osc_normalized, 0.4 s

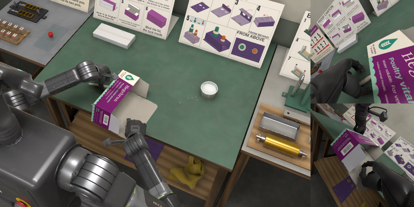R 368 -123 795, 16 15 -98, 89 41 21, 0, tips 32 78 95, 29 110 121, 5 40 64, -10 38 59, -22 37 54. L 539 100 824, 0 0 -100, -97 -23 0, 45, tips 15 -18 125, 23 -78 126, 6 -79 126, -10 -40 66, -22 -39 59. Base. Camera -232 -492 1976, 54 24 -81, 42 -91 1

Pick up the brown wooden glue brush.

[0.000, 0.000, 0.000, 0.000, 0.000, 0.000, 1.00, 0.000, 0.000, 0.000, 0.000, 0.000, 0.000, 0.000, 0.000, 0.000, 0.000, 0.000, 0.000, 0.000, 0.000, 0.000, 0.001, 0.002, -0.048, 0.000, 0.000, 0.000, 0.36, -0.003, -0.020, -0.005, 0.000, 0.038, -0.006, 0.000, 0.026, -0.006, 0.000, 0.000, 0.000, 0.000, 0.000, 0.000, 0.000, 0.000, 0.000]
